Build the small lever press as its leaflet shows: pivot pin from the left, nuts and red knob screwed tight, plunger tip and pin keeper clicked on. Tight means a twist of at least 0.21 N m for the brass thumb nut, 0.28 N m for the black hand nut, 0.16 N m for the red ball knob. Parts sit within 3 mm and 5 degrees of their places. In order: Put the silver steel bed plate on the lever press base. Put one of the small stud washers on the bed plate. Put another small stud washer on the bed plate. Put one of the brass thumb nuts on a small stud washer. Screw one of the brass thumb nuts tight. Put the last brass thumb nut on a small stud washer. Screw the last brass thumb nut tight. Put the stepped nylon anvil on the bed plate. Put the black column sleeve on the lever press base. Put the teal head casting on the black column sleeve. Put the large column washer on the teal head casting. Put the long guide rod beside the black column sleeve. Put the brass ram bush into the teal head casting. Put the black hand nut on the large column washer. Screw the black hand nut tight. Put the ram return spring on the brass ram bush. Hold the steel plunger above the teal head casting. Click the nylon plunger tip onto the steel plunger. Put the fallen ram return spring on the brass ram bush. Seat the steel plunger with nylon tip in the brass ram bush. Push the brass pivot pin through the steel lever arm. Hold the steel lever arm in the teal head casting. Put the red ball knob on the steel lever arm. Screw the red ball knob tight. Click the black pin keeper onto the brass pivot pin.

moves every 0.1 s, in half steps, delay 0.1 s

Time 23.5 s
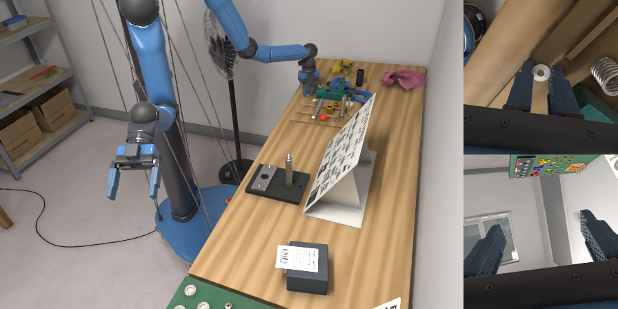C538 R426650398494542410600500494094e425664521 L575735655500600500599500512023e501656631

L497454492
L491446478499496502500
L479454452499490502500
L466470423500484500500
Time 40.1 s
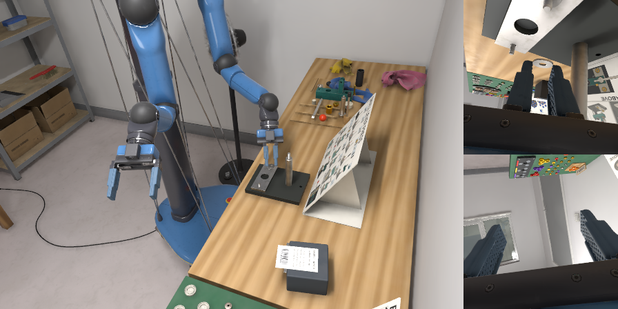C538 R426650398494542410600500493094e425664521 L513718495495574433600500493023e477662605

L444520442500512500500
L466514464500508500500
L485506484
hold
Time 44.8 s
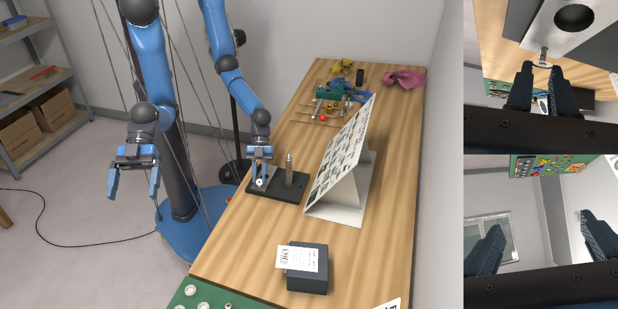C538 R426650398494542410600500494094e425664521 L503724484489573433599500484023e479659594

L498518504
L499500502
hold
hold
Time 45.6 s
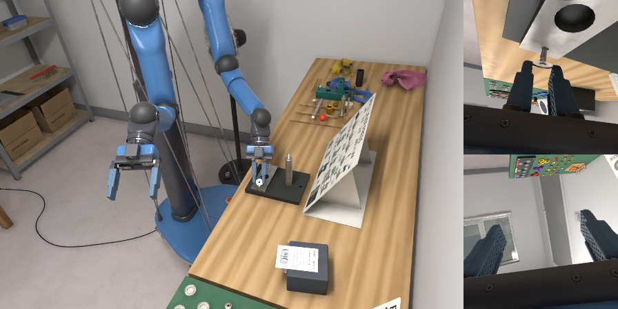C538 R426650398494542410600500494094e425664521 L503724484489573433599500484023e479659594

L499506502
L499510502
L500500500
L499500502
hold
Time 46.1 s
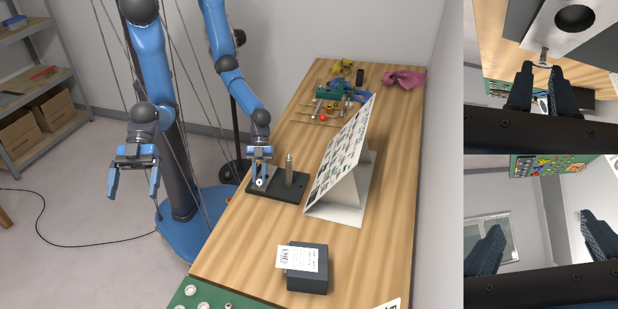C538 R426650398494542410600500494094e425664521 L503724484489573433599500484023e479659594

hold
hold
hold
L499500502
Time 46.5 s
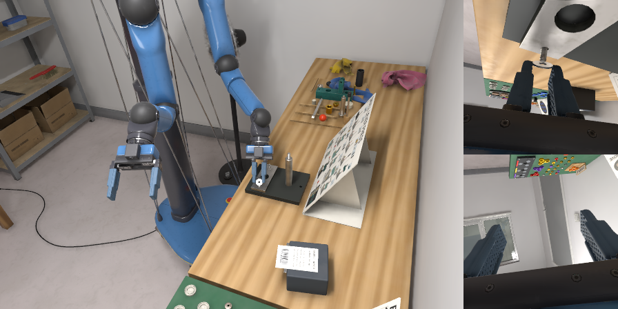C538 R426650398494542410600500494094e425664521 L503724484489573433599500484023e479659594

L500502504500502500500
L499506506
L499510506
L500500500500500500500
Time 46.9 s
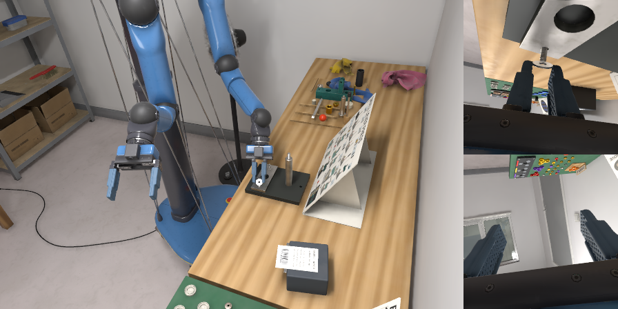C538 R426650398494542410600500494094e425664521 L503724484489573432599500484023e479659594

L500500504503500499500
hold
L501500503502500501500
hold
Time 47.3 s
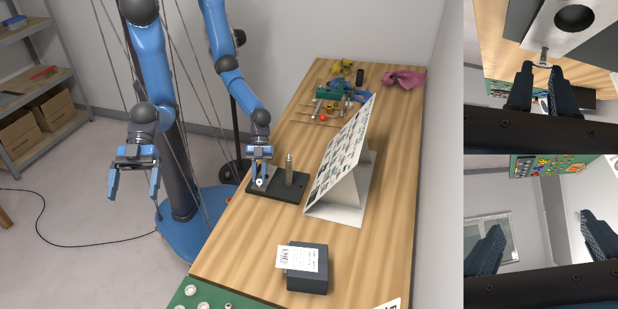C538 R426650398494542410600500494094e425664521 L503724484489573433599500484023e479659595

hold
hold
L500504504
L502506505503498499500
L502510505
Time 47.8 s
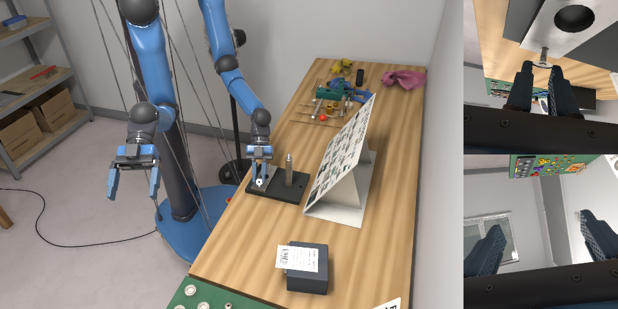C538 R426650398494542410600500494094e425664521 L503724484489573433599500484023e479659594

L501500503500500500500
hold
hold
L501500503503500499500
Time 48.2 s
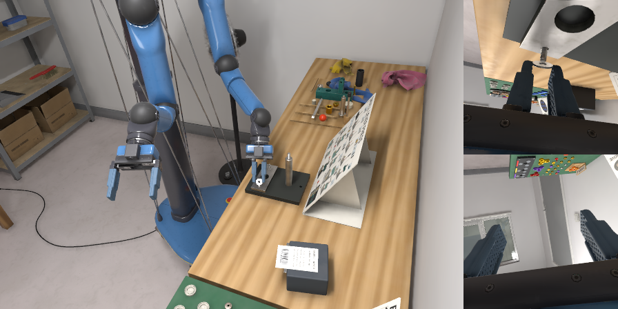C538 R426650398494542410600500494094e425664521 L503724484489573432599500484023e479659595

hold
hold
L503502504
L500504504502500501500
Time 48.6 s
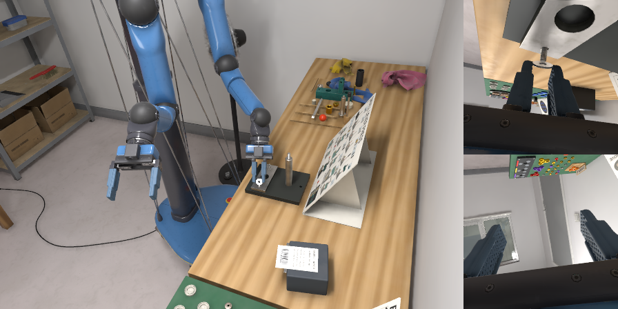C538 R426650398494542410600500494094e425664521 L503724484490573433599500484023e479659595

L500508504
L500514504
L501500503
hold
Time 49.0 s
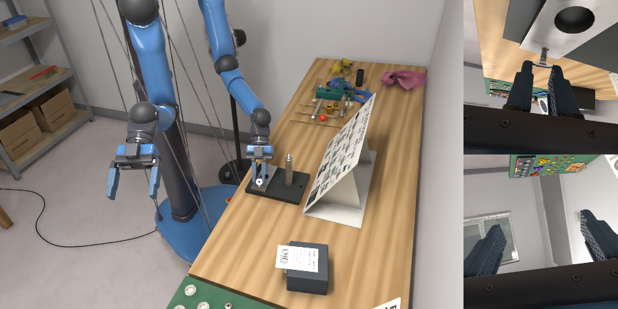C538 R426650398494542410600500494094e425663521 L503724484489573432599500484023e479659594

hold
hold
hold
hold
hold
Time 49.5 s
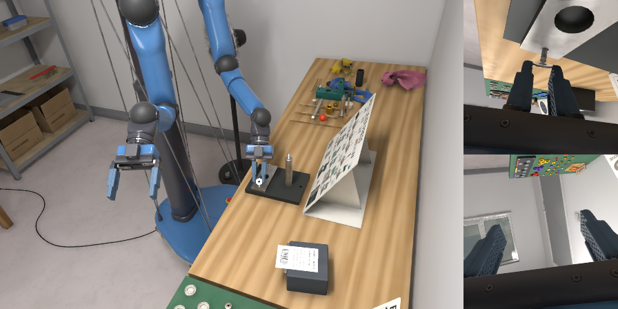C538 R426650398494542410600500494094e425664521 L503724485489574433599500484023e479659594

L501502498
L500504496
L499506497
L499508497
L500500500
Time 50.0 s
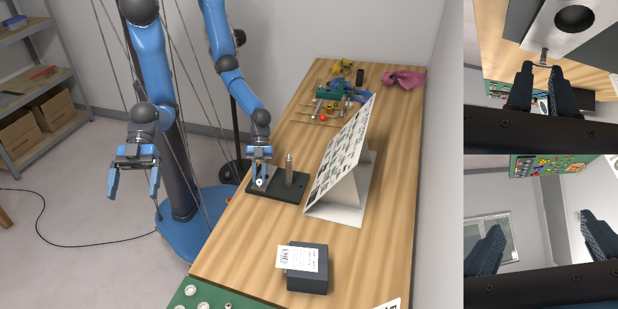C538 R426650398494542410600500494094e425664521 L503724484489574433599500484023e479659594

hold
hold
hold
hold
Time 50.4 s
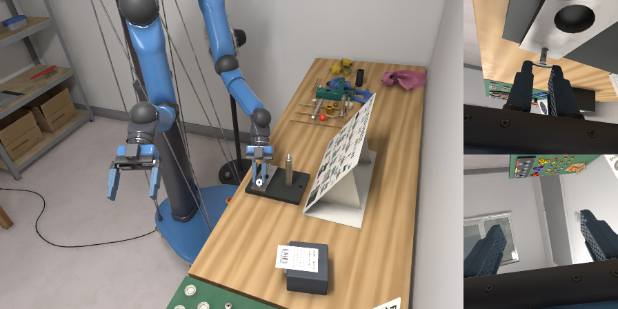C538 R426650398494542410600500494094e425664521 L503724484489574433599500484023e479659594

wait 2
L499502502
L500504504
L500508504
L500514504
L499500502
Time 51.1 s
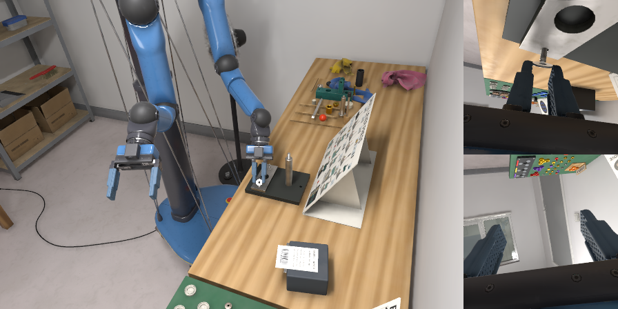C538 R426650398494542410600500494094e425663521 L503724484489573433599500484023e479659594

hold
L501500503
L501500503500500500500
hold
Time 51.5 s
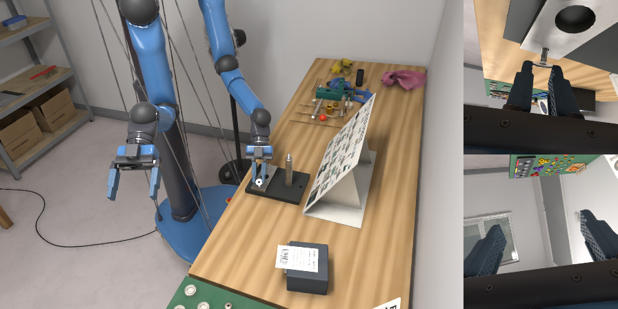C538 R426650398494542410600500494094e425664521 L503724484489574433599500484023e479659594

hold
L500488504
L501472507
L498446513
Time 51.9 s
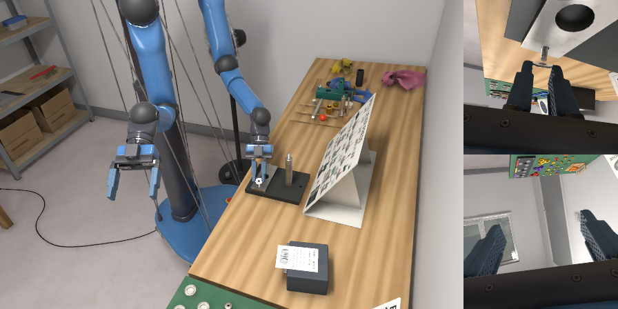C538 R426650398494542410600500494094e425664521 L503723485489574433599500484023e479659595

L493426523
L489414532
L489416537500500500500
L492434530
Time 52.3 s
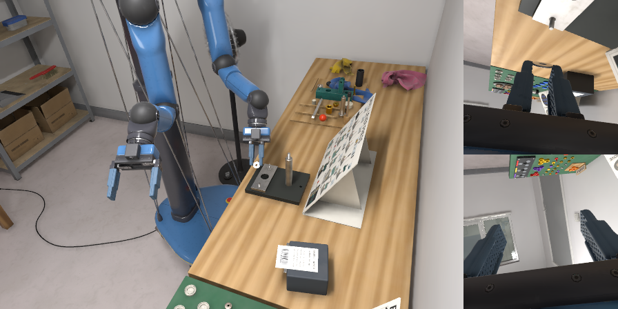C538 R426650398494542410600500494094e425664521 L501706491490574433599500484023e476661602

L495458520
L497480507
L499494502500500500500
hold
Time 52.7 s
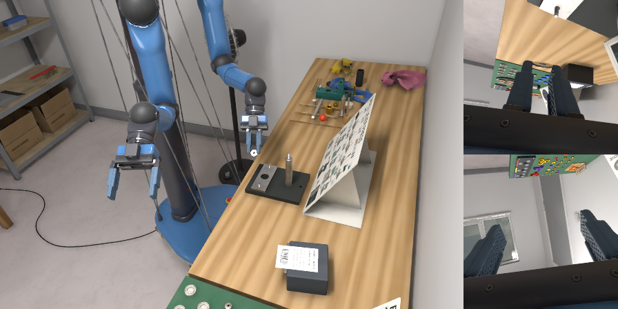C538 R426650398494542410600500494094e425664521 L500698494490574433599500484023e474662606

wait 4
L499500502
hold
hold
hold
R500502500 L500502500
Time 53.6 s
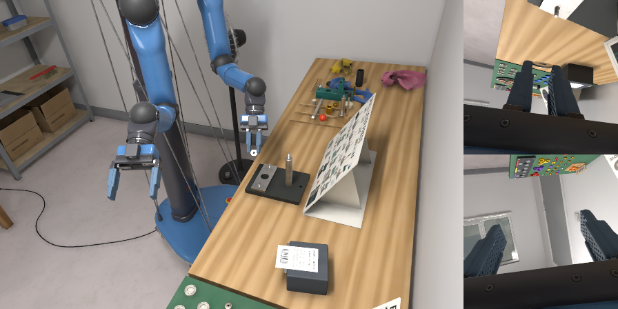C538 R426650398494542410600500494094e425664521 L500698495490574433599500484023e474662607

R500514500e500514500 L500514500e500516500
R500530500e500532500 L500530500e500532500
R500544500e499540502 L500542500e499542502
R500552500e499542506 L500550500e499542502
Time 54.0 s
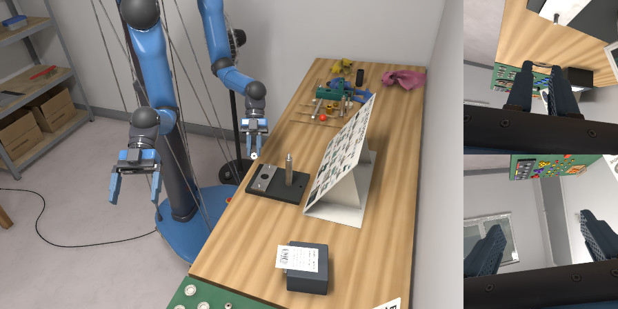C538 R426655398494542410600500494094e425667521 L500703495490574433599500484023e474666607

R500546500e500542504 L500548500e499542502
R500540500e500540500 L500540500e500540500
R500538500e500540500 L500538500e500540500
R500538500e500540500 L500538500e500540500
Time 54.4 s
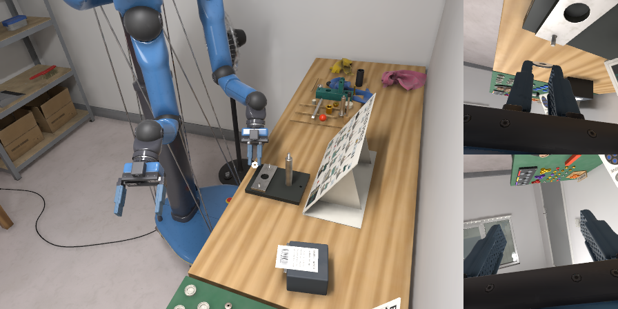C538 R426665398494542410600500494094e425676522 L500713495490574433599500484023e474675607

R500536500e500540500 L500538500e499540502
R500534500e501540498 L500536500e500540500
R500528500e501540494 L499528502e500540500
R500514500e501526494 L499512502e500526500
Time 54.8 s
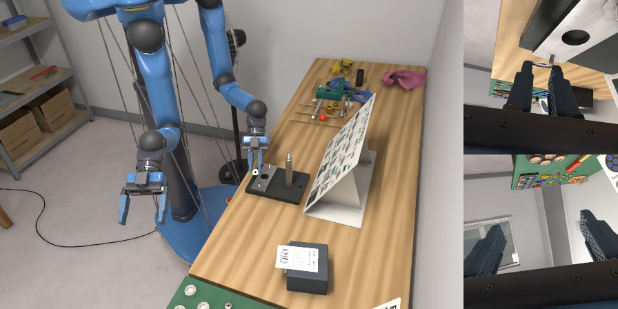C538 R426674398494542410600500494094e425685522 L500722495490574433599500484023e474684607

L500502500
R499500502
hold
hold
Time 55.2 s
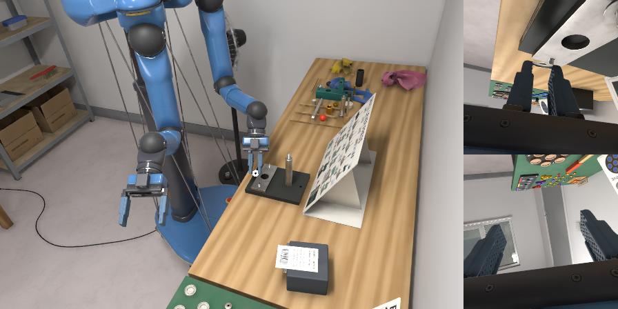C538 R426674398494542410600500494094e425688521 L500722495490574433599500484023e474687606

L511492487500490500500
L527484471500476500500
L547478449500456500500
L564480433500442500500
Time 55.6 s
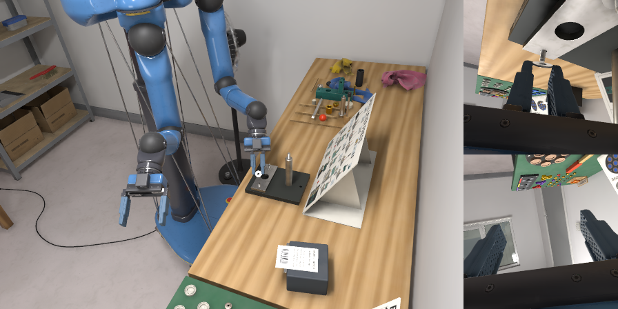C538 R426674398494542410600500494094e425688521 L505720490498574433600500498023e475687604

L560496436500446500500
L549514450501456498500
L529524472501472498500
L512526490500488500500
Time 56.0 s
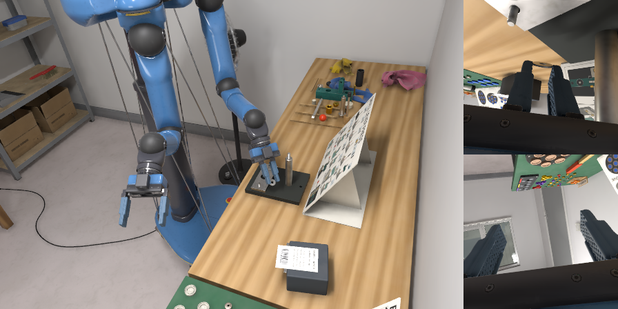C538 R426675398494542410600500494094e425688521 L516721478523574437594500534023e478683591

L503516499
hold
hold
hold
L500510500
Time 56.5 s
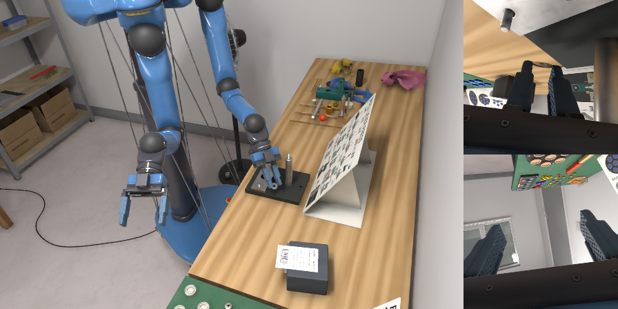C538 R426674398494542410600500494094e425688521 L517724477524574438593500536023e478682590

L500520500
L500524500
L499526502
L497522501
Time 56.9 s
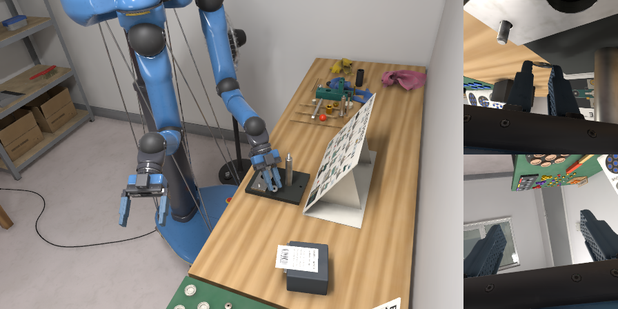C538 R426675398494542410600500494094e425688521 L517727477524574438593500536023e478682590

L497516501
L500510500
L500514500
hold
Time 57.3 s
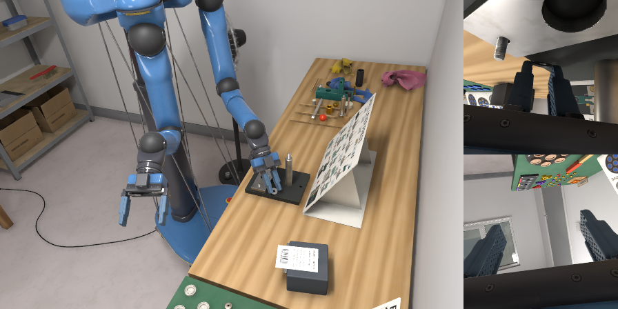C538 R426674398494542410600500494094e425688521 L517730477525574437593500536023e478682590

hold
hold
hold
L501500498500500500500
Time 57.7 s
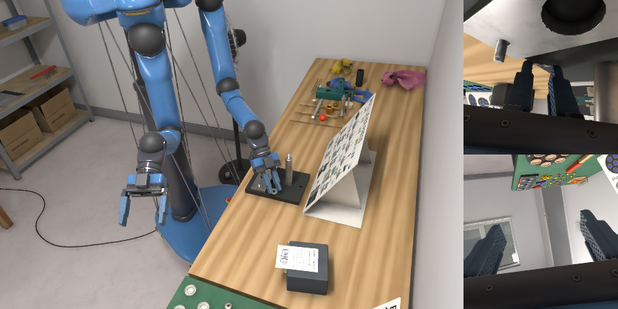C538 R426674398494542410600500494094e425688521 L517730477525574437593500536023e478682590

hold
hold
hold
hold
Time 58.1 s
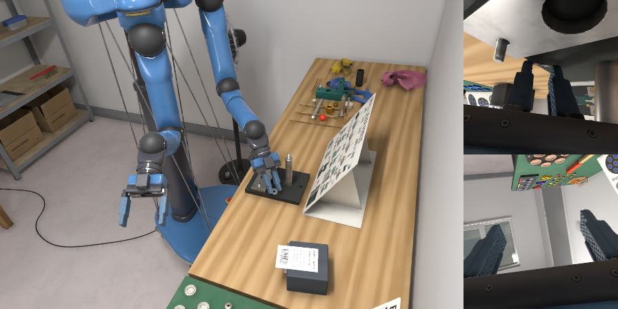C538 R426675398494542410600500494094e425688521 L517730477525574437593500536023e478682590

L500500500500500500514
hold
hold
hold
hold
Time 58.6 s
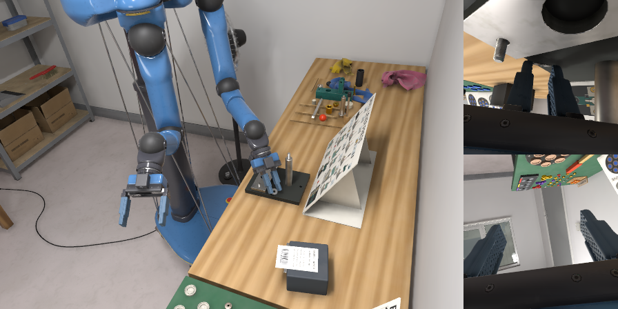C538 R426675398494542410600500494094e425688521 L517730477525574437593500536023e478682590

L500500500
hold
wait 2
L500500500504498502500
L499502502511494505500
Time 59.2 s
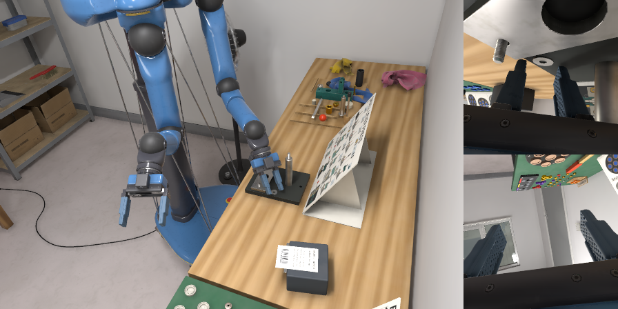C538 R426675398494542410600500494094e425688521 L517731477525574437593500536037e478682590

L501504503520486514500
L501504503530480521500
L500504504538476523500
L499502506541474525500
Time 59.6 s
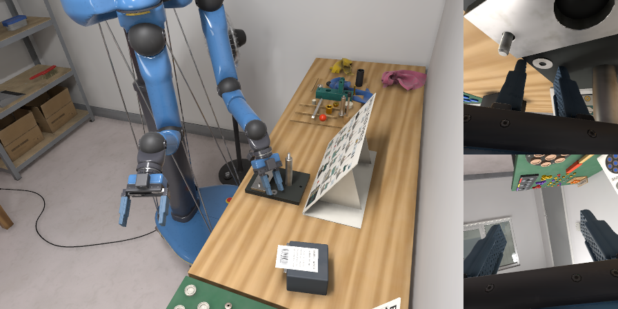C538 R426674398494542410600500494094e425688521 L517731478522584451589503545037e480679582

L498502508541472526500
L497500507539472525500
L497500505537474525500
L497500505533478523500
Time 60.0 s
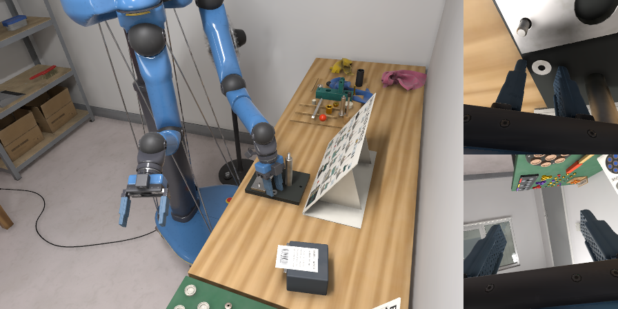C538 R426675398494542410600500494094e425688521 L517732479511598482577503564037e486667565

L497500505522488515500
L498502504508494506500
L498502504502498501500
hold
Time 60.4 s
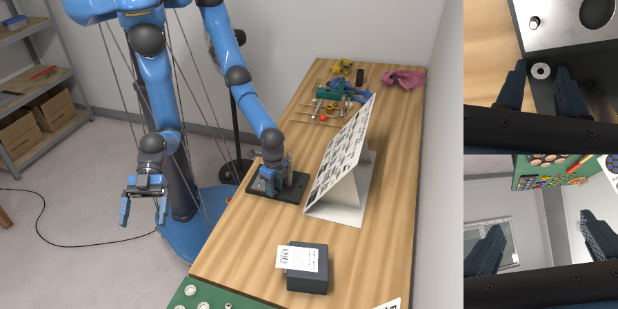C538 R426675398494542410600500494094e425688521 L516733480500600500569500572037e491655553

hold
hold
hold
hold
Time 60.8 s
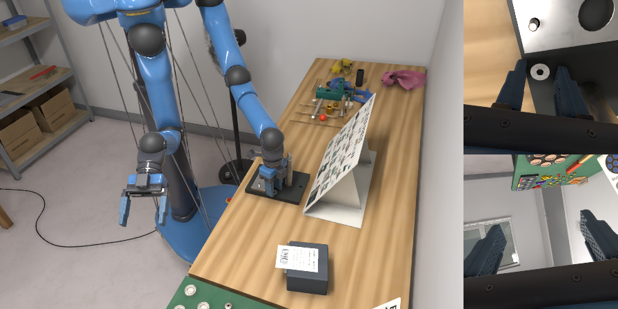C538 R426675398494542410600500494094e425688521 L516733480500600500569500572037e491655553

L501500498
hold
hold
L500502500
